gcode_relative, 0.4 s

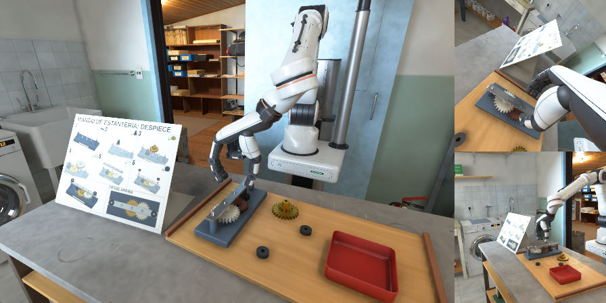R 607 -51 995, 1 1 -100, 0 -100 -1, 60, tips 21 26 176, 34 107 178, 9 107 178, -14 57 94, -31 56 84. Base. Camera 1104 209 1306, -80 -46 -38, -49 87 -2

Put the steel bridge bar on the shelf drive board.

G91 G1 X-0.5 Y-1.1 Z-10.4 A0.0 B0.2 C-0.4 S59.9
